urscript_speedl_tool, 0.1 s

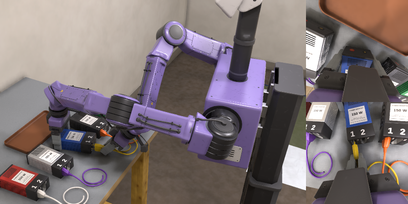R -138 942 1104, -64 76 11, 16 0 99, 12. L -311 944 1154, 0 100 0, 16 0 99, 79. Camera 964, 2 55 84, 100 -4 0

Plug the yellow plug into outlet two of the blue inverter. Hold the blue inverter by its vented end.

speedl(in_tool([-0.030, 0.022, -0.029, 0.00, 0.00, 0.00]), a=5) # right
rq_move(255) # right
speedl(in_tool([0.000, 0.000, 0.000, 0.00, 0.00, 0.00]), a=5) # left
rq_move(68) # left
